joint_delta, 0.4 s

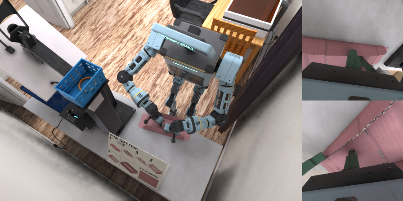R joints 80 29 -90 100 -116 59 87, 432 -30 775, 6 37 -93, -24 -90 -37, 0. L joints 56 17 -46 95 -130 91 63, 468 43 813, 2 -36 -93, 22 -91 35, 0. Torso joints 454. Base. Camera 882 226 2178, -38 -27 -88, -49 87 -6

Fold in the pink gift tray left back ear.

R496496497490496496499500 L533501504509495516503500 B500500500
